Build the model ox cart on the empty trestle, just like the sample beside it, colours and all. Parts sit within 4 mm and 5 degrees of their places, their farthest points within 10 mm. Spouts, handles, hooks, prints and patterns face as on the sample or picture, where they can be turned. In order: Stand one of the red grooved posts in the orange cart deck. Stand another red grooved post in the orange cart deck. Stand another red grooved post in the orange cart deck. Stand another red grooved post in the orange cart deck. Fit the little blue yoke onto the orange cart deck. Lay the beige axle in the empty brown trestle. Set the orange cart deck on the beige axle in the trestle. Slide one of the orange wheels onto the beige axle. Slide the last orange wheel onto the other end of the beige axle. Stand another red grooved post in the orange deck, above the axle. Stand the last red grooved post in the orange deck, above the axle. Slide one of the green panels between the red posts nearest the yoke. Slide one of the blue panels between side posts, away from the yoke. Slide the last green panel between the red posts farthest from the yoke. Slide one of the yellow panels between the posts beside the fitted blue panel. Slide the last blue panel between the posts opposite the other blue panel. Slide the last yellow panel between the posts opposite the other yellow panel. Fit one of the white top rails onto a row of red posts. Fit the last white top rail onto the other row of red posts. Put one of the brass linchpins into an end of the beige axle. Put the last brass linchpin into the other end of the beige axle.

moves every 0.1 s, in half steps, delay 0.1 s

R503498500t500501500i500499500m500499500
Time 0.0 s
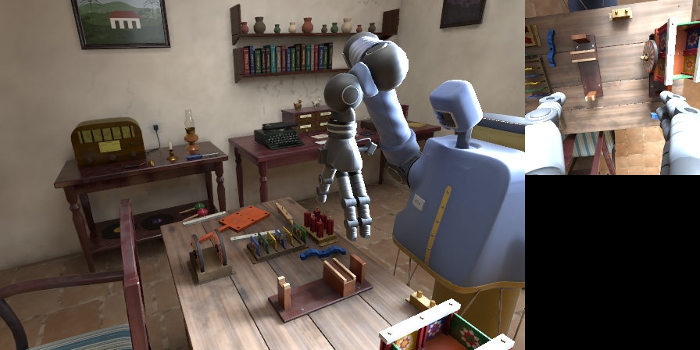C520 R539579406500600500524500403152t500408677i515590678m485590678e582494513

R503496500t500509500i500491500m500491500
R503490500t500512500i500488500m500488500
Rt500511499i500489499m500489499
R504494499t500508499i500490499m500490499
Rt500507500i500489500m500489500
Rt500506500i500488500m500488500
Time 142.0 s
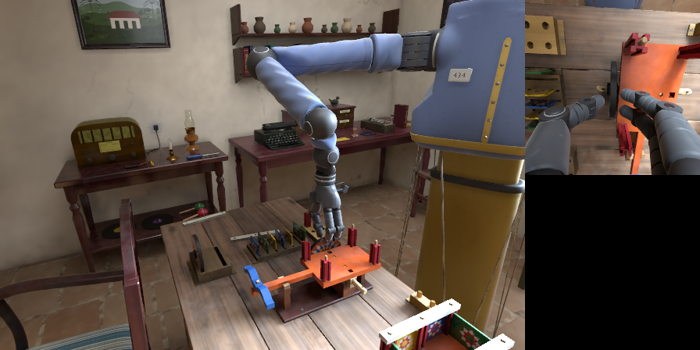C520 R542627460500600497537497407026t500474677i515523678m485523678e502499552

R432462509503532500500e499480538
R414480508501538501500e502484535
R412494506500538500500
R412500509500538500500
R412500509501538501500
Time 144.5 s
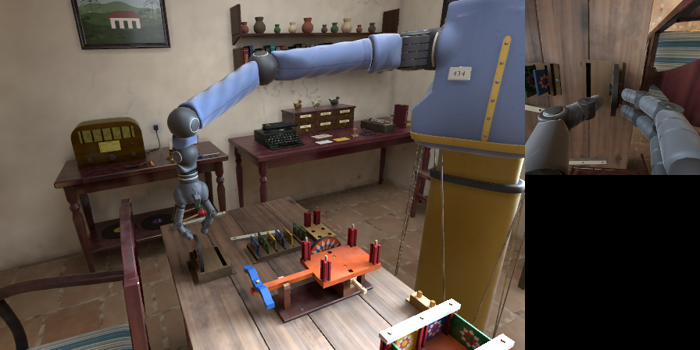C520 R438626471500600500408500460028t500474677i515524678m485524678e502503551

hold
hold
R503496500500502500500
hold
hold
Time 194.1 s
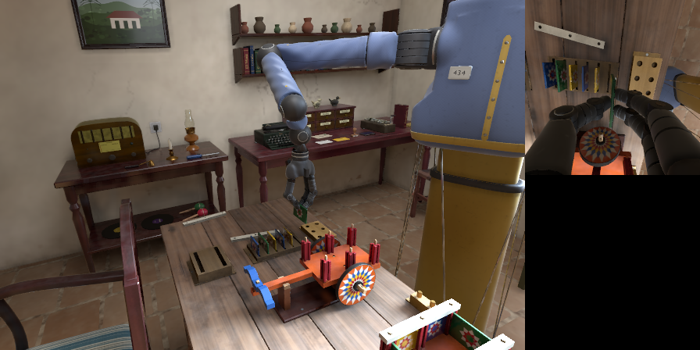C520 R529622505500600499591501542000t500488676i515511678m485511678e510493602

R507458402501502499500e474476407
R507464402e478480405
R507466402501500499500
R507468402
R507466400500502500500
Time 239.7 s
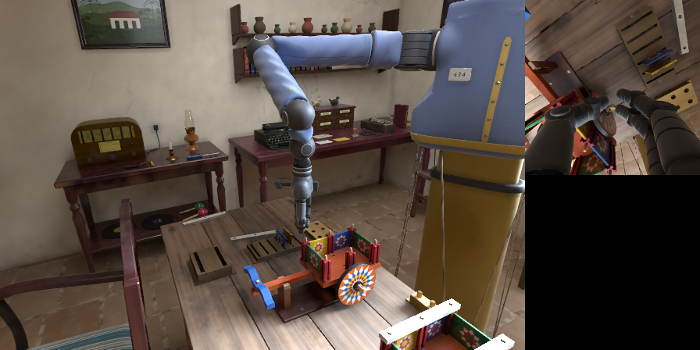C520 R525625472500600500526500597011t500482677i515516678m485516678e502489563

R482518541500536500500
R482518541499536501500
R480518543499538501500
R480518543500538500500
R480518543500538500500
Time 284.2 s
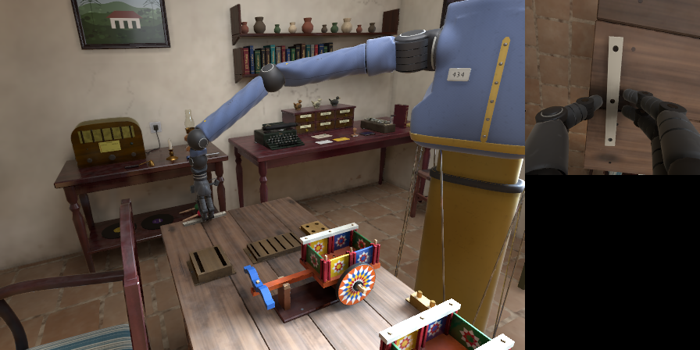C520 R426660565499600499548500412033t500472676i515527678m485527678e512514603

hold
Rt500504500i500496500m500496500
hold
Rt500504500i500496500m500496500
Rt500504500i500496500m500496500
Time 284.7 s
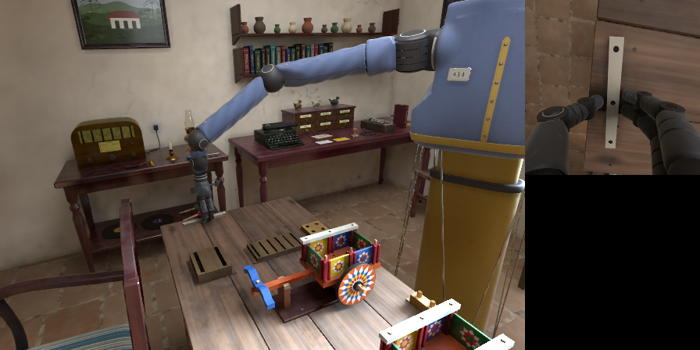C520 R427661565499600499548500412028t500474676i515524678m485525678e512515603

Rt500504500i500496500m500496500
Rt500504500i500496500m500496500
Rt500504500i500496500m500496500
Rt500504500i500496500m500496500
Rt500501500i500499500m500499500
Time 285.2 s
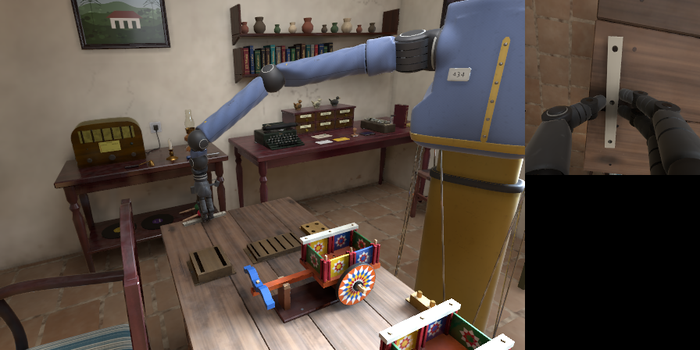C520 R427661565499600499548500412017t500479676i515519678m485519678e512515603

Rt500505498i500497499m500497499
Rt500510496i500494497m500494497
Rt500513495i500491497m500491497
Ri500491497
Rm500491497
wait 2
R503488500
R504474499
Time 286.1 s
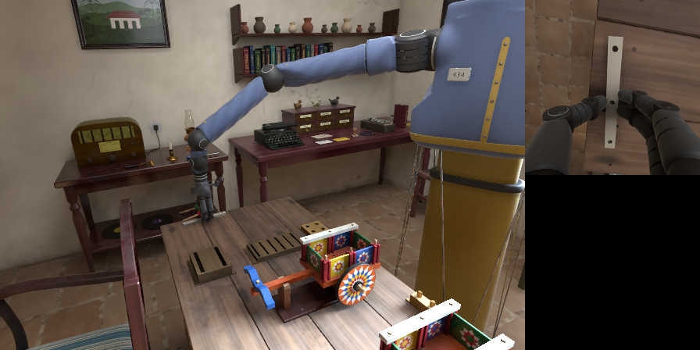C520 R427661565499600499548500412016t500480676i515518678m485518678e512515603

R513456490
R523444480
R541440462
R558444445e501478513
R569456433501502499500e500482506
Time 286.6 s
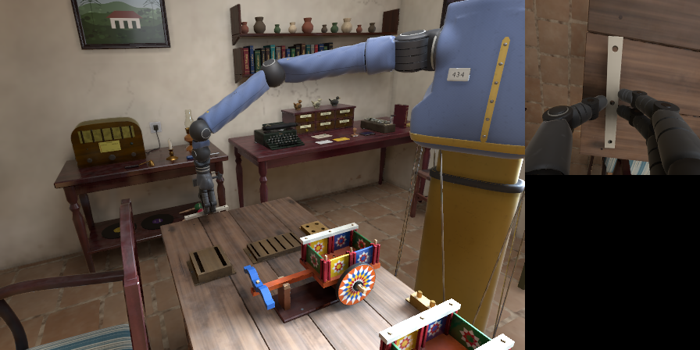C520 R433649558499600499548500412016t500480676i515518678m485518678e514509610

R573466426e501492501
R573472426e500496497
R573472426499502499500e499494496
R575472425e494494489
R576472426
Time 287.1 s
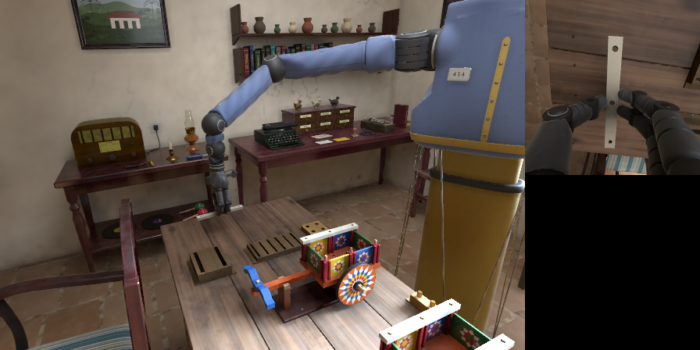C520 R451641539498600499546500411016t500480676i515518678m485518678e515505613

R576472426501502499500
R576472426
R575472425499502499500
R575472425
R575474428e486498466
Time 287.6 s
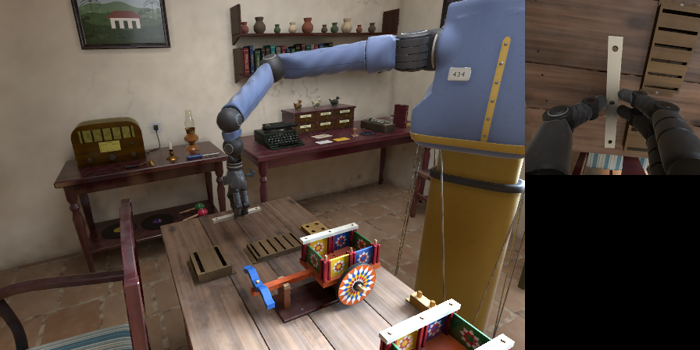C520 R471634519498600500545500411016t500480676i515518678m485518678e514504609

R575472425499502499500e483496458
R573472426
R576472426501502499500
R576472426
R573472426e483500446
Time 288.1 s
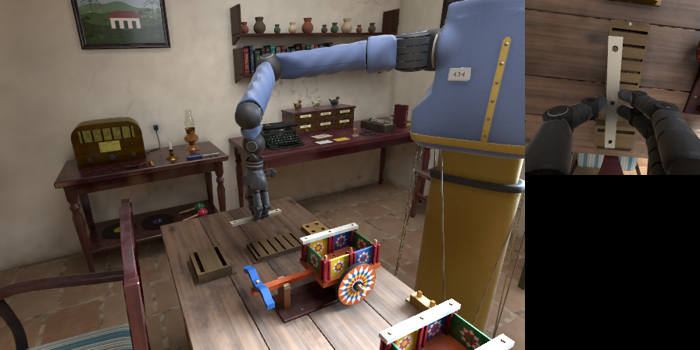C520 R492627497499600500543500410016t500480676i515518678m485518678e509504596

R575474428499502499500e484498445
R575472428e484496439
R577472425e484498431
R576474423500502500500e483480421
R576472423e484472414
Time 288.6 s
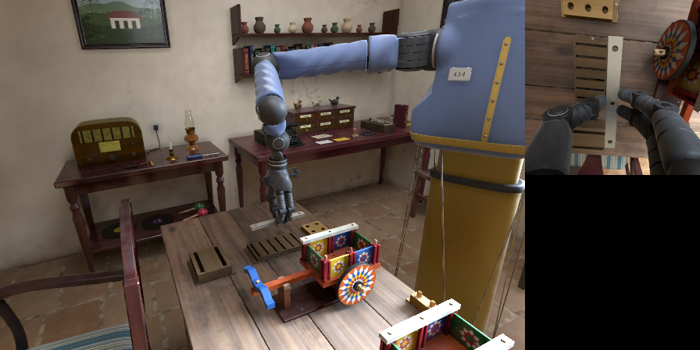C520 R510621479499600499542500409016t500480676i515518678m485518678e505503583

R573470426e487460414
R575472428501502499500
R573472426e492462408
R575474428499502499500
R573470426e504468408
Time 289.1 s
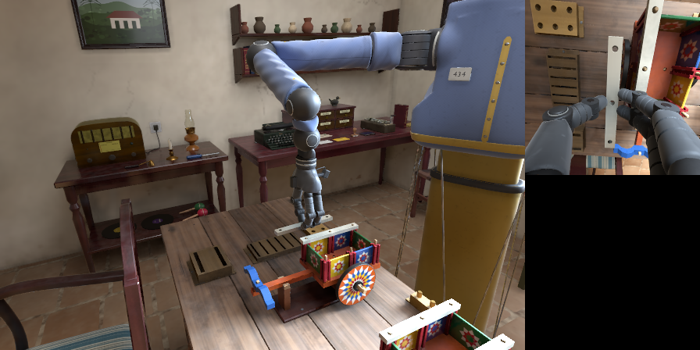C520 R531614457499600500541500409016t500480676i515518678m485518678e502492553

R577474427e507478405
R575474428500502500500e509466405
R573478429e515460402
R566484433e515474414
R558498445e514500429
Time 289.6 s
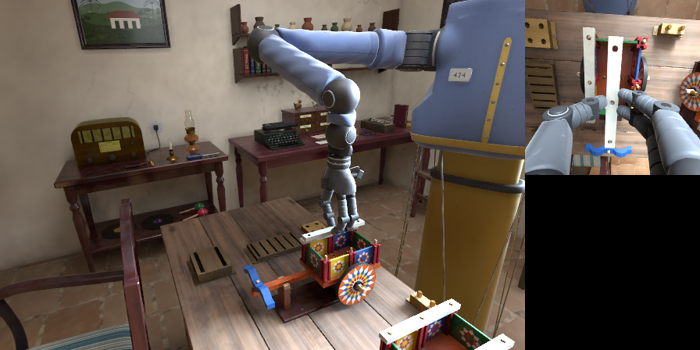C520 R550608437499600500539500408016t500480676i515518678m485518678e505483526

R545512457e511514446
R528520474499502499500
R514522489
R506516497
R504508501500500500500
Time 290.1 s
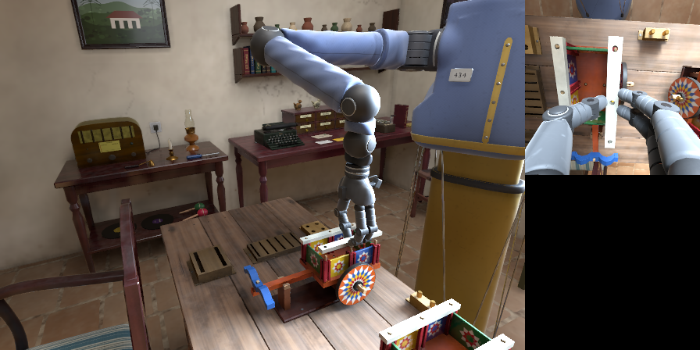C520 R556613431499600499539500408016t500480676i515518678m485518678e507486517

hold
R504498499
hold
R503498500
hold
hold
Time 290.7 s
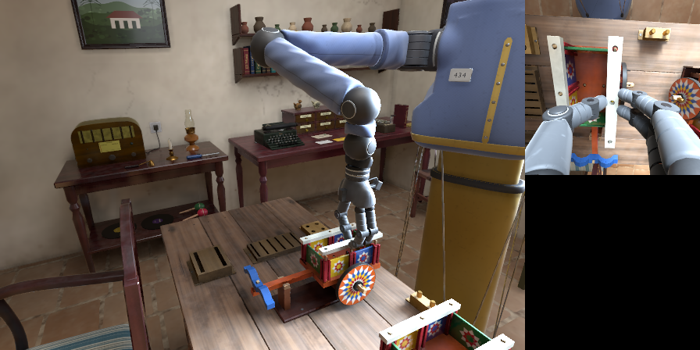C520 R556614431499600500539500408016t500480676i515518678m485518678e507487517

hold
R503498500
R503502500
R504506501
R504508501
R503510500
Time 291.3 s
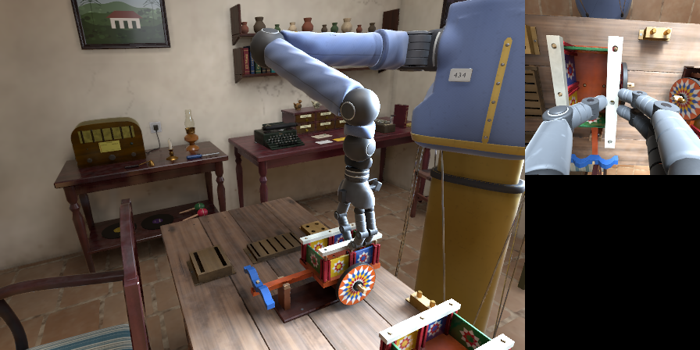C520 R556615431499600500539500408016t500480676i515518678m485518678e507488516

R503510500
R503508500
R503508500
R503508500
R504510501
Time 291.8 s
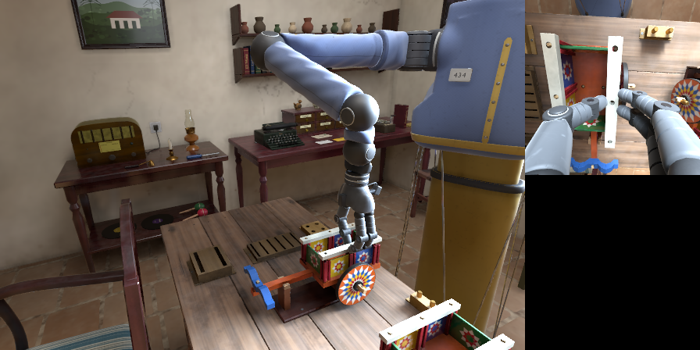C520 R556618431499600500539500408015t500480676i515518678m485518678e507489516

R504510501
R503512500
R503510500
R503508500
hold
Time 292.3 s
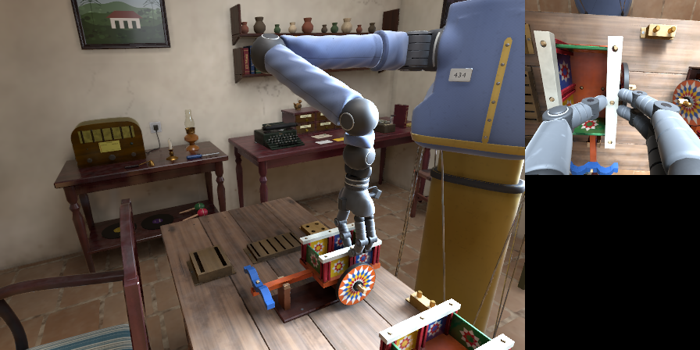C520 R556620431499600500539500408015t500480676i515518678m485518678e507491516

R501508501
R503498500
hold
hold
hold
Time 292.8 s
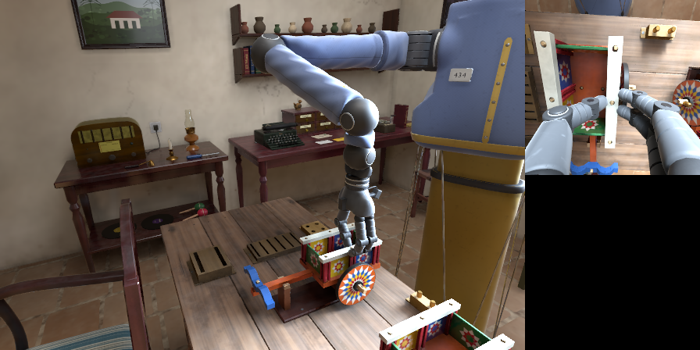C520 R556620431499600500539500408015t500480676i515518678m485519678e507491516

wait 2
R501498501
Rt500508497i500493497m500493497
Rt500503499i500497499m500497499
Rt500499500i500501500m500501500
Rt500498500i500502500m500502500
Rt500497500i500503500m500503500
Rt500496500i500504500m500503500
Rt500497500i500503500m500503500
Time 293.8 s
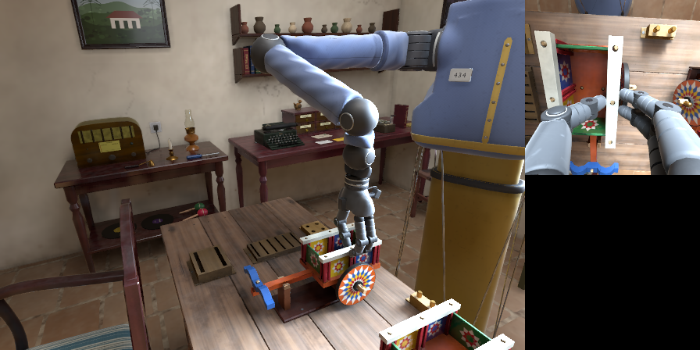C520 R556620431499600500539500408020t500478676i515521678m485521678e507491516

Ri500503500
Rt500499500m500502500
Rt500499500
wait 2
R503486500
R504474499t500503500i500496500m500496500
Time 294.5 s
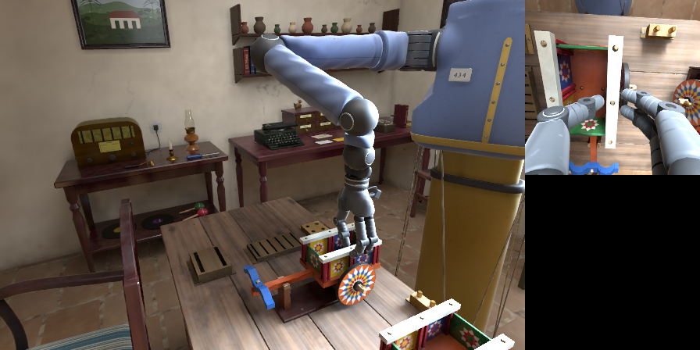C520 R556620431499600500539500408028t500474676i515525678m485525678e507491516

R517460494500494500500t500501500i500498500m500499500
R531456489501484499500t500505499i500496499m500496499
R547470481500474497500t500500501i500499500m500499500
R558492476501466496500t500504499i500496499m500496499e514494458
R564508473503464497500t500500501i500499501m500499501
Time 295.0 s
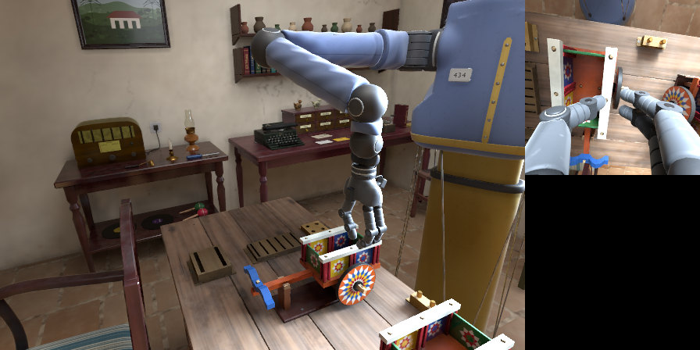C520 R563612428501600499551499414022t500477676i515521678m485522678e509487510

R565512471503462497500t500504499i500498500m500498500
R565514474503462497500t500499501i500501501m500501501
R564516476503464497500
R565516474503464497500i500501500e525512440
R566516473503462497500e529506436
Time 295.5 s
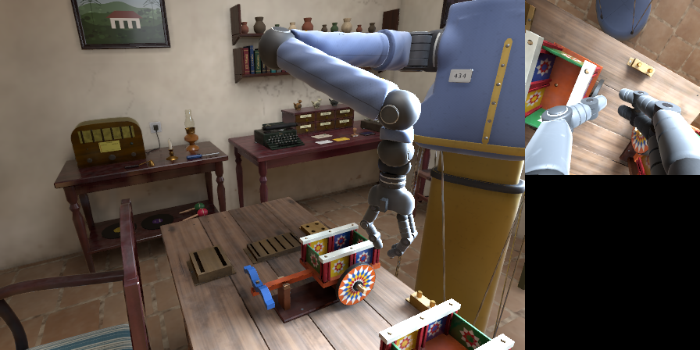C520 R578616422503600503575500434019t500478676i515520678m485521678e514489496

R565516474501462499500
R565522474501464499500
R565538474503464497500
R562554474504464499500
R554566477503468500500
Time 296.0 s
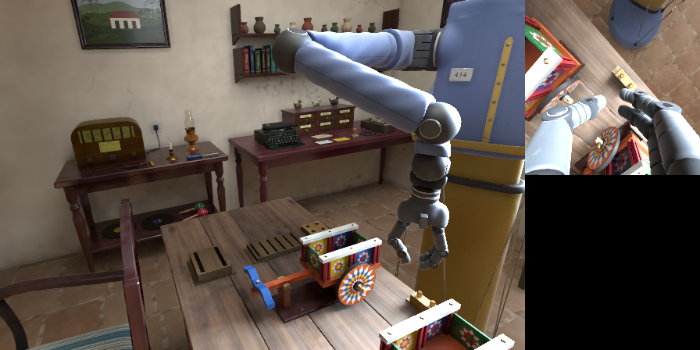C520 R595623415503600506593499464020t500478677i515521678m485521678e524492478

R547572481501474499500e538546450
R535566487500482500500e530544464
R525558491500486500500e524540473
R520544494500490500500e515534484
R513526496500494500500e510520490
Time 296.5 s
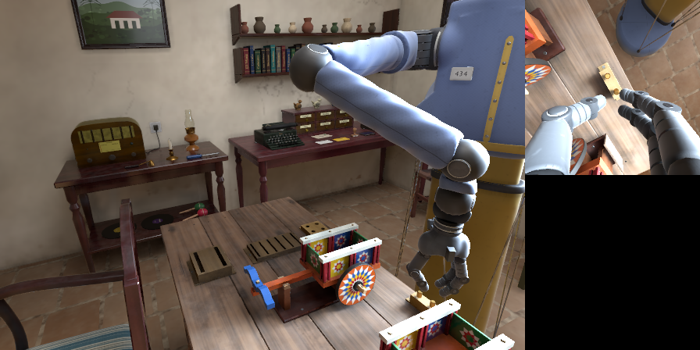C520 R605643410502599510599499486020t500478677i515521678m485521678e535505464

R508514497e506510494
R506510500500498500500
hold
hold
hold
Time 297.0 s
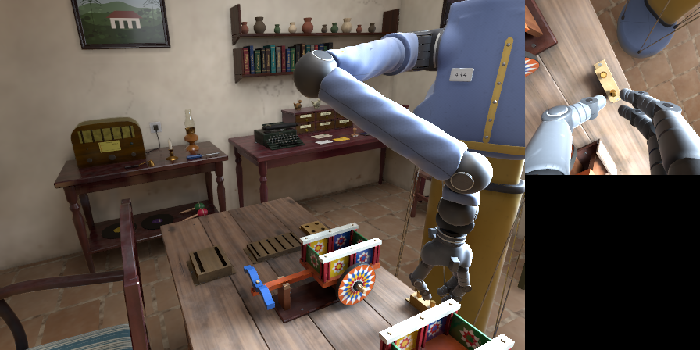C520 R607646409502599510599499489020t500478677i515521678m485521678e536507463

hold
hold
R504506501499500501500
R504516501
R504524501
R503526500
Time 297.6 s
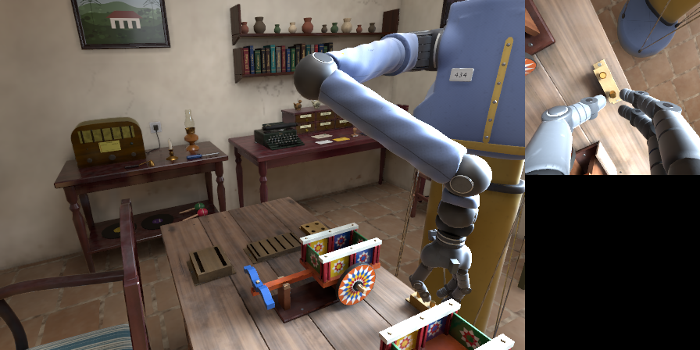C520 R607648410501600509599500489020t500478677i515521678m485521678e536508463

R503522500
R501514499
R503506500
hold
Rt500505500i500496500m500495500
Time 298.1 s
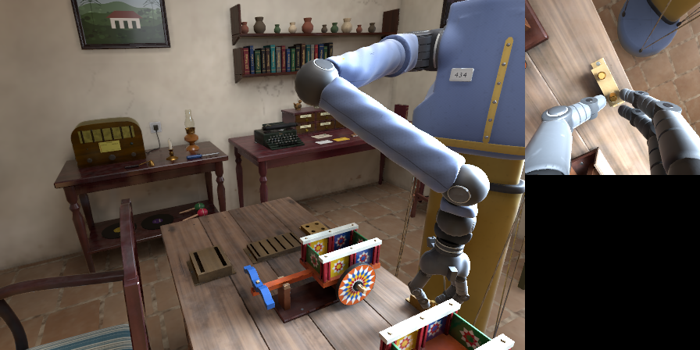C520 R607653410501600509599500489020t500478677i515521678m485521678e537512462

Ri500495500
Rt500505500m500494500
Rt500505500i500495500m500494500
Rt500505500i500495500m500494500
Rt500505500i500495500m500494500
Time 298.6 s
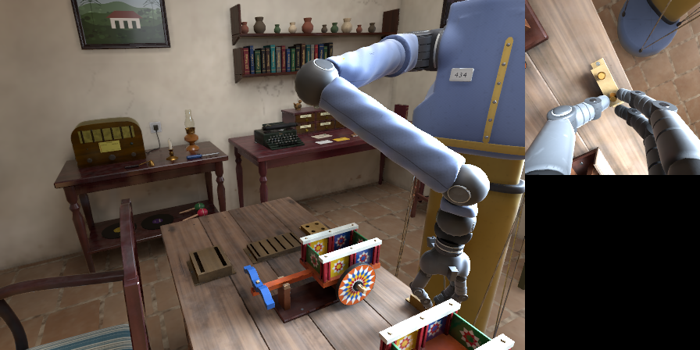C520 R607653410501600509599500489007t500484677i515515678m485514678e537512463

Rt500500499i500500499m500494500
Rt500503499i500497499m500498499
Rt500504498i500496498
Ri500496499
hold
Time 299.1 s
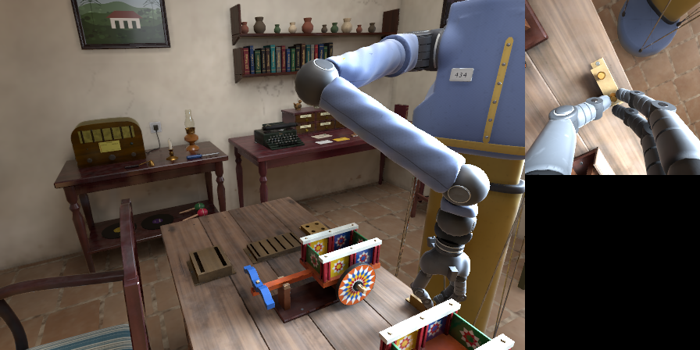C520 R607653409501600509599500489003t500486677i515515678m485510678e537512463

hold
R503488500
R503476500
R501456499
R496440501e492454503
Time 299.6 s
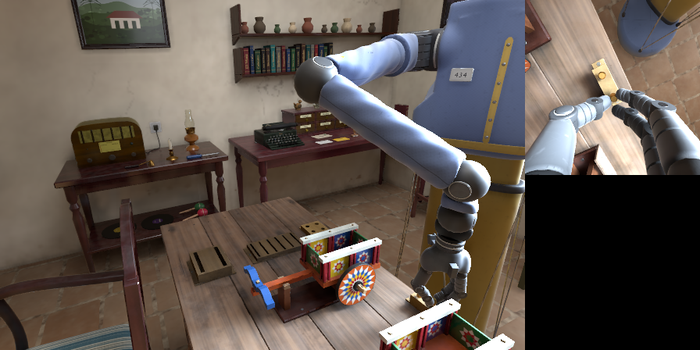C520 R607648409501600509599500489003t500487676i515515678m485510678e536509463

R472434506500496500500e479444518
R445438507501490499500
R424452512503486497500i500495498m500499499
R408466513501486499500
R404476515501484499500
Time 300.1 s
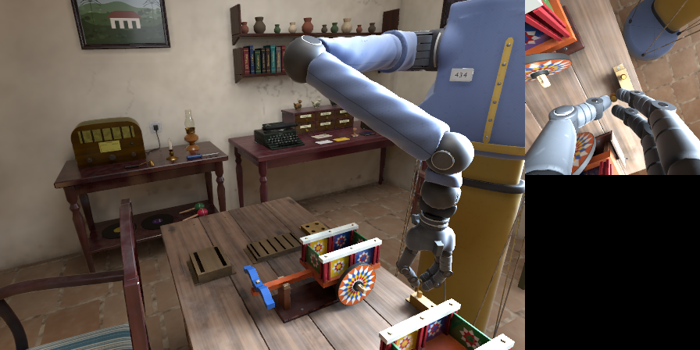C520 R593635412502600510600499496003t500487676i515515678m485509677e530497470

R408480513501484499500i500495498m500499500
R414486513503486500500e473472541
R424490512503488500500
R435494509500490500500
R449500509500490500500
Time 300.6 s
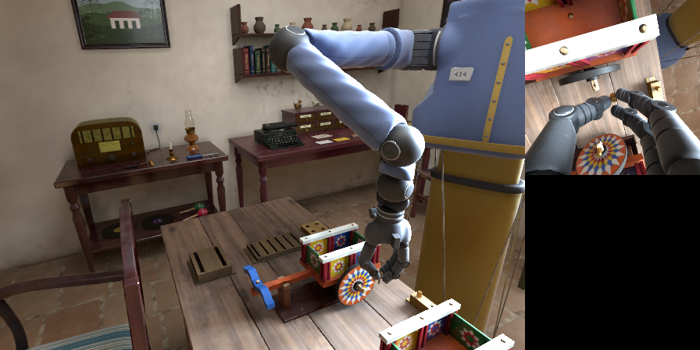C520 R570631415502599511600497509002t500487676i515514678m485508677e521490483

R462504507
R477506503501496501500
R490506501
R497502500
hold
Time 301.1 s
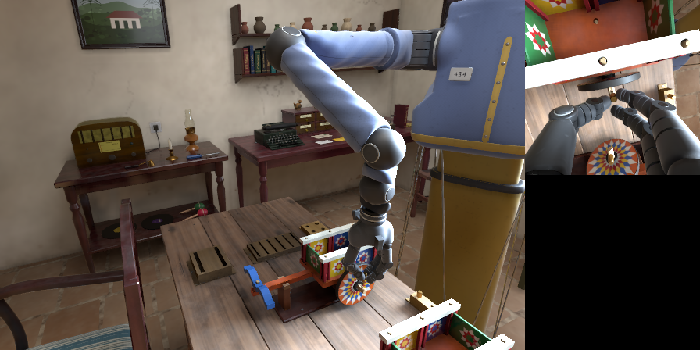C520 R561633416501599512599497514002t500487676i515514678m485508677e519490487

hold
hold
R503498500
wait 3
R501500501499500499500
R500502503
R497506506500498497500
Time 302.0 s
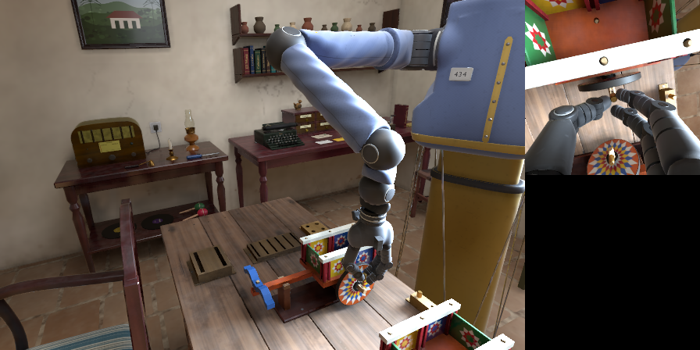C520 R561633416502599511599497514002t500487676i515514678m485508677e519490487

R499508504
R501508501
R504508501
R504508501
R503508500
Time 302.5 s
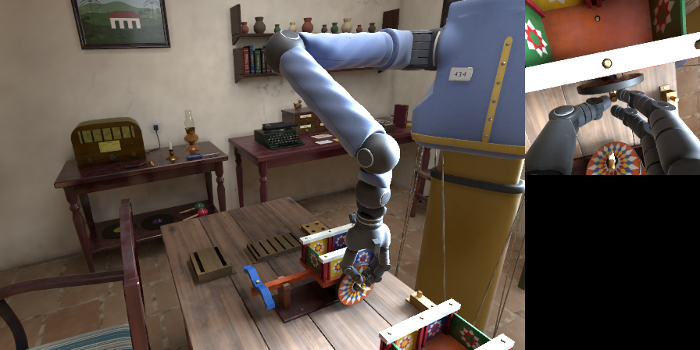C520 R561636417503599511599495515002t500487676i515514678m485508677e518492488

R501506499
R503508500
R503508500
R503508500e501506496
R503508500e501502493
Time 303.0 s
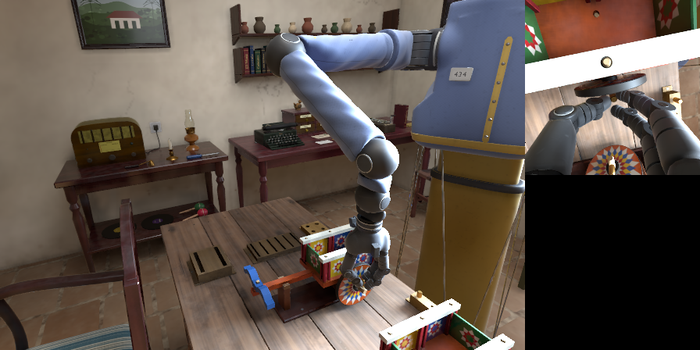C520 R561639417503599511599495514002t500487676i515514678m485508677e519494487

R504508501e501506496
R503504500e500506497
Re500508500
R503496500
hold
